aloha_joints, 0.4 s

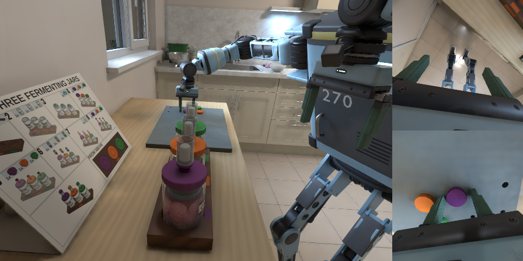R joints 93 92 -91 88 92 -69 -71, 356 -640 31, 1 0 -100, 92 -40 1, 52. L joints 132 35 -90 129 -71 89 -86, 336 107 244, 0 0 -100, 0 -100 0, 110. Torso joints 438. Base. Camera 725 355 396, -36 -84 -41, -93 37 5
[2.307, 0.602, -1.568, 2.247, -1.239, 1.546, -1.503, 1.00, 1.631, 1.607, -1.591, 1.528, 1.601, -1.204, -1.245, 0.48, 0.438, 0.000, 0.000, 0.000]

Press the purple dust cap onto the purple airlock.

[2.307, 0.602, -1.568, 2.247, -1.239, 1.546, -1.503, 1.00, 1.629, 1.607, -1.591, 1.530, 1.600, -1.203, -1.244, 0.11, 0.438, 0.000, 0.000, 0.000]
